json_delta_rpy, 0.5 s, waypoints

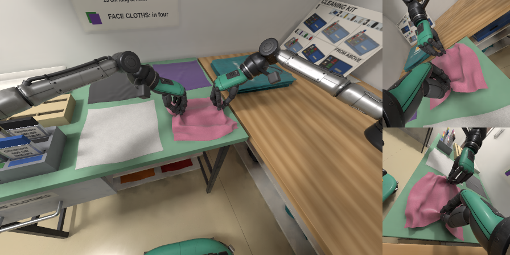R 569 -203 843, -3 8 -100, 13 99 7, 0, tips 15 36 125, 23 49 125, 4 50 125, -13 47 122, -28 49 110. L 561 -45 841, -2 -8 -100, -22 97 -8, 0, tips 17 -48 120, 21 -59 126, 4 -52 124, -12 -50 122, -28 -52 110. Base. Head -10 38. Camera 174 -15 1217, 63 -14 -76, -17 -98 4

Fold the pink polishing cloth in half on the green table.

{"right": {"position": {"x": 6.4, "y": -10.8, "z": 28.6}, "rotation": {"roll": -0.4, "pitch": 0.1, "yaw": 0.1}, "thumb": {"thumb_x": 3.9, "thumb_y": 33.8, "thumb_z": -15.0}, "index": {"index_x": -4.0, "index_y": -18.0, "index_z": -9.0}, "middle": {"middle_x": 0.3, "middle_y": -9.3, "middle_z": -4.5}, "ring": {"ring_x": 0.0, "ring_y": 0.6, "ring_z": 0.0}, "little": {"little_x": 0.2, "little_y": 0.5, "little_z": 0.0}}, "left": {"position": {"x": 6.4, "y": 10.1, "z": 29.2}, "rotation": {"roll": 1.1, "pitch": 0.5, "yaw": 0.0}, "thumb": {"thumb_x": 1.8, "thumb_y": -18.5, "thumb_z": -10.0}, "index": {"index_x": -1.2, "index_y": 19.5, "index_z": -8.2}, "middle": {"middle_x": 0.9, "middle_y": 6.2, "middle_z": -3.1}, "ring": {"ring_x": 0.0, "ring_y": 0.8, "ring_z": 0.0}, "little": {"little_x": 0.0, "little_y": -0.4, "little_z": 0.0}}, "head": {"pan": -0.1, "tilt": 0.0}}
